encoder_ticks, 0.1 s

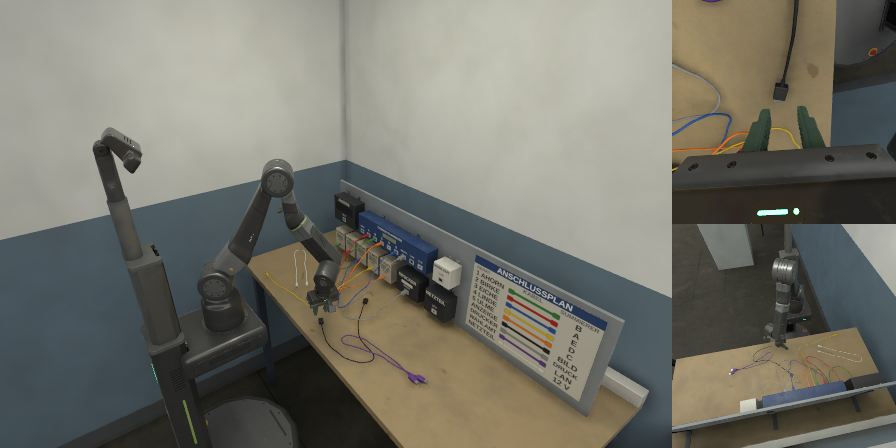R joints 29 41 105 28 45 -131, 380 -157 71, 6 35 -94, -98 17 0, 31. Torso joints 545. Base. Camera -244 -1195 1053, 50 74 -45, 82 -57 -3
2377,2512,3241,2371,2556,556,31,545,0,0,2048

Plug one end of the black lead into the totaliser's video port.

2374,2515,3240,2381,2564,548,31,545,0,0,2048
